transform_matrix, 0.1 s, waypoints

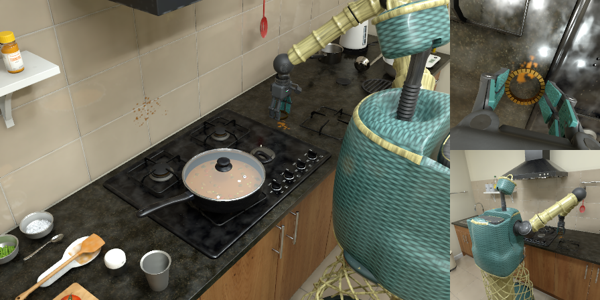R 671 -359 59, 1 0 -100, 1 100 0, 70. Base. Camera -261 1117 1098, 53 -62 -58, -77 -64 -1
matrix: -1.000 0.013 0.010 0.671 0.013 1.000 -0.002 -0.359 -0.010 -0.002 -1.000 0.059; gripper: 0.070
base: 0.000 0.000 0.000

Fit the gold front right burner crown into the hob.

matrix: -1.000 0.003 0.005 0.650 0.003 1.000 0.001 -0.295 -0.005 0.001 -1.000 0.063; gripper: 0.060
